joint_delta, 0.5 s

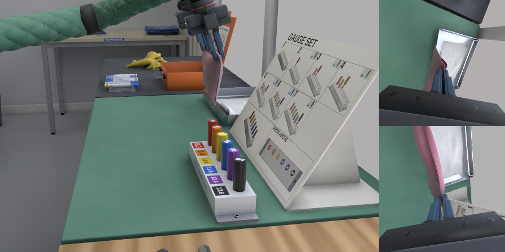R joints 123 14 -117 86 -72 68 -29, 876 72 196, 31 1 -95, 95 6 31, 7. L joints 96 46 -78 97 81 -95 -37, 865 261 196, 31 2 -95, 95 5 31, 3. Torso joints 464. Base. Camera 692 -1042 362, 9 95 -31, 100 -10 0

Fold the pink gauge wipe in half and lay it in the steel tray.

R442424497311466468416498 L494447492344429582404497 T499 B500500500
